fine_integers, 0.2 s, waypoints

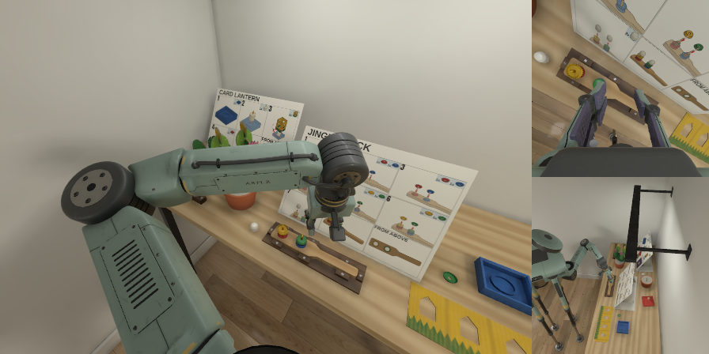R 582 -140 124, 27 -10 -96, -1 -99 10, 46. Base. Camera 242 0 545, 78 0 -62, 0 -100 0
58177,-14004,12374,30099,50,4146,4553,0,0,0

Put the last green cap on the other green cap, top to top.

55800,-18916,13073,29536,1501,3752,4554,13,-10,0
